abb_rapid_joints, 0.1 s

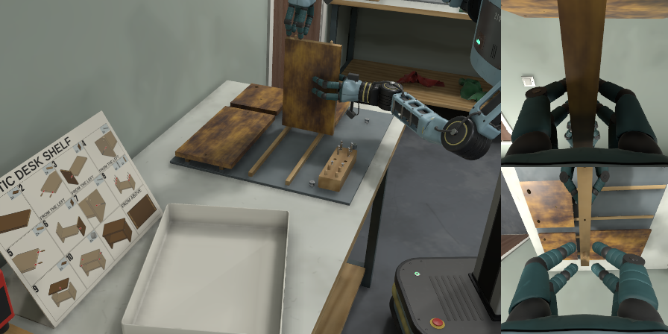R joints 101 22 -82 55 86 -103 -31, 612 -183 334, 9 -5 -99, 44 90 0, 21, tips 18 -19 131, 19 19 131, -19 18 131, -19 -18 131. L joints 33 4 -71 85 -56 -45 -3, 549 -147 183, 91 -42 0, 42 91 0, 8, tips 18 9 130, 19 -15 130, -19 -15 130, -19 9 131. Torso joints 733. Base. Camera 800 1471 869, -3 -86 -52, -100 3 1
T_ROB_R: MoveAbsJ [100.7,21.8,-81.9,54.8,86.0,-102.5,-31.3], vmax, fine, tool0;
T_ROB_R: g_MoveTo 21.2;
T_ROB_R: Set_thumb [18.2,-18.9,130.6];
T_ROB_R: Set_index [18.6,18.6,130.9];
T_ROB_R: Set_middle [-18.6,18.4,130.9];
T_ROB_R: Set_ring [-18.6,-18.2,130.9];
T_ROB_L: MoveAbsJ [32.5,3.5,-71.4,84.8,-56.2,-44.9,-3.5], vmax, fine, tool0;
T_ROB_L: g_MoveTo 8.4;
T_ROB_L: Set_thumb [18.4,9.2,130.1];
T_ROB_L: Set_index [18.6,-15.4,129.9];
T_ROB_L: Set_middle [-18.6,-15.4,130.3];
T_ROB_L: Set_ring [-18.6,9.4,130.6];
Set_torso [732.5];
Set_base [0.0,0.0,0.0];

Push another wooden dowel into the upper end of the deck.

T_ROB_R: MoveAbsJ [96.1,23.4,-84.8,56.3,85.1,-96.1,-31.5], vmax, fine, tool0;
T_ROB_R: g_MoveTo 21.7;
T_ROB_R: Set_thumb [18.1,-18.8,130.6];
T_ROB_R: Set_index [18.6,19.5,131.0];
T_ROB_R: Set_middle [-18.6,17.7,130.9];
T_ROB_R: Set_ring [-18.6,-18.4,130.9];
T_ROB_L: MoveAbsJ [32.4,3.5,-71.6,84.6,-56.9,-44.9,-3.0], vmax, fine, tool0;
T_ROB_L: g_MoveTo 0.0;
T_ROB_L: Set_thumb [18.3,-21.1,110.8];
T_ROB_L: Set_index [18.6,32.2,83.2];
T_ROB_L: Set_middle [-18.6,30.9,90.1];
T_ROB_L: Set_ring [-18.6,-32.6,95.6];
Set_torso [734.0];
